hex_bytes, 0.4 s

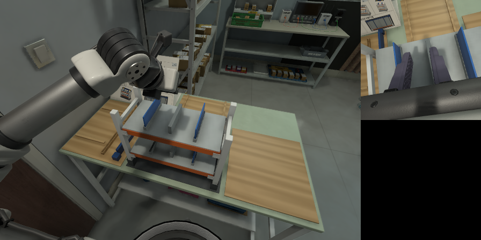R -36 281 412, 24 72 65, 95 -3 -32, 28. Base. Head -2 45. Camera 1471, 0 70 71, 100 0 0

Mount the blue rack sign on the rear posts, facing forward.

77E37E8BC7A97A97C8BEC800800800800800
